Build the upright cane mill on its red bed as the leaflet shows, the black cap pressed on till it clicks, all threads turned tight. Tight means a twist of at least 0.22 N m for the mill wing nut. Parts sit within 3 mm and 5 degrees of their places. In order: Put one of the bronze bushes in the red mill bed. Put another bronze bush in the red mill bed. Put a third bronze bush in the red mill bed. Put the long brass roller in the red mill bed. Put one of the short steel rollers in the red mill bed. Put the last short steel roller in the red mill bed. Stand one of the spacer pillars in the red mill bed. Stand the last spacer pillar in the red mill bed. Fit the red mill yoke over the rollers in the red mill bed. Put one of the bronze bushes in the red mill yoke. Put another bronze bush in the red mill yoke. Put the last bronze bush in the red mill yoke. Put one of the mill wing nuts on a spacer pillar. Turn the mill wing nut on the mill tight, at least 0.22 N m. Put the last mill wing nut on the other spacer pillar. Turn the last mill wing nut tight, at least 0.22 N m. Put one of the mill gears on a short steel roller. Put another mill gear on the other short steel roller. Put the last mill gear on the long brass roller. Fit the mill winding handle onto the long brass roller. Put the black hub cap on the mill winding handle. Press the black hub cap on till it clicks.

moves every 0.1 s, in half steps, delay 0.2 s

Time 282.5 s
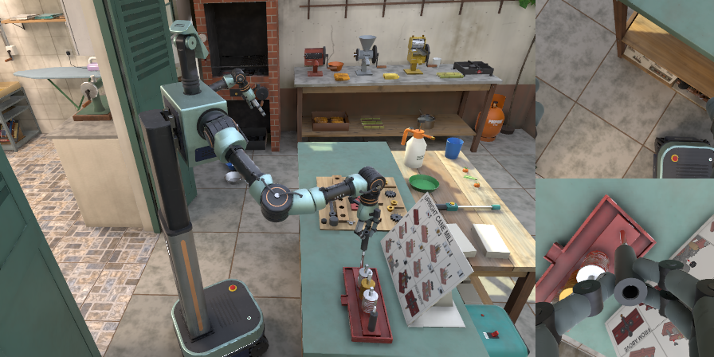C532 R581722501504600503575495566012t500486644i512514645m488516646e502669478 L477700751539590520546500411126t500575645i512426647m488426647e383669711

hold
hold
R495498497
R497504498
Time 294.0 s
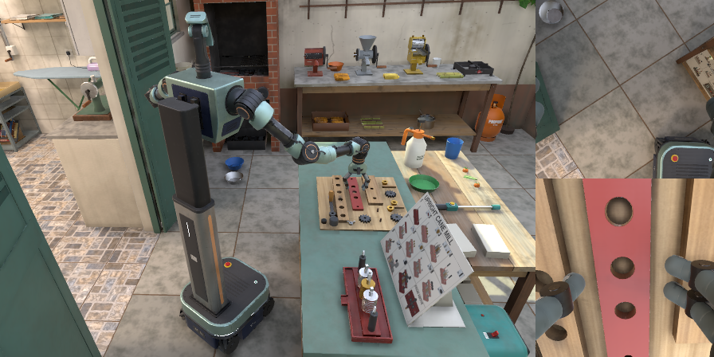C532 R602764640500600501600500494063t500459645i512539647m488539647e534692600 L409700806528590534578500438126t500575645i512426647m488426647e339669732

hold
R500500500
hold
hold
R499498497
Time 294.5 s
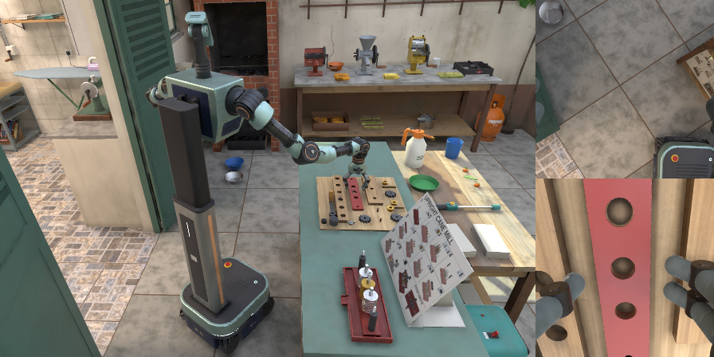C532 R602764640500600501600500494063t500459645i512539647m488539647e534692600 L409700806528590534578500438126t500575645i512426647m488426647e339670732

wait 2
R498514499
R498530499
R498534499497500501500
R499526497
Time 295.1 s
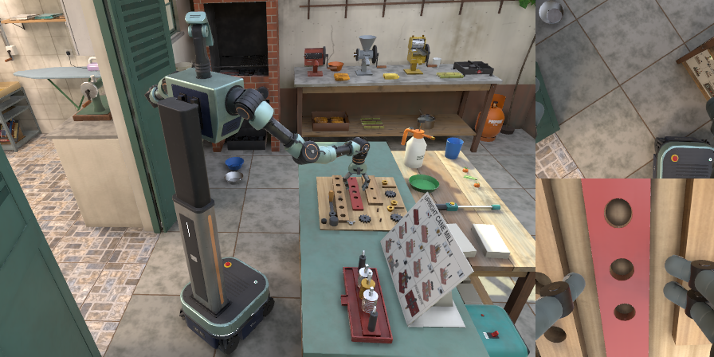C532 R602766640500600501600500494063t500459645i512539647m488539647e534692602 L409700806528590534578500438126t500575645i512426647m488426647e339669732

R498512499500500500500
hold
hold
Rt500504500i500496500m500496500
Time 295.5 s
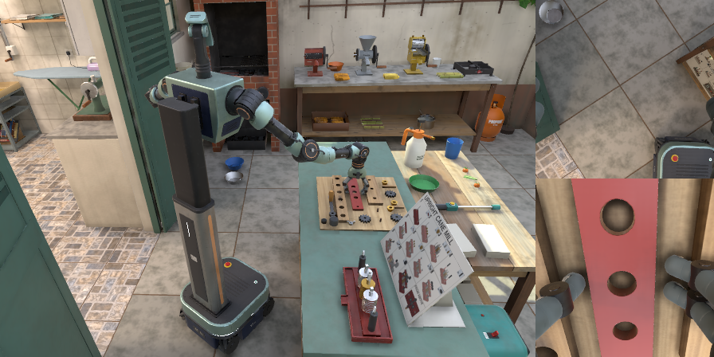C532 R603771640500600500600500494063t500459645i512539646m488539647e534692604 L409700807528590534578500438126t500575645i512426647m488426647e339669732

Rt500512500i500488500m500488500
R498500499
Rt500504500i500496500m500496500
Rt500513497i500492498m500492498
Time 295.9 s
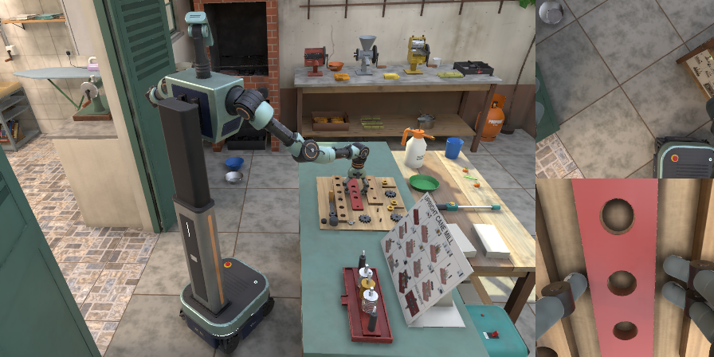C532 R603771640500600500600500493052t500465646i512534647m488534647e534692604 L409700806528590534578500438126t500575645i512426647m488426647e339669732

Rt500526491i500482495m500482495
Rt500534486i500475492m500475492
Rt500532487
Rt500535486i500472491m500472491
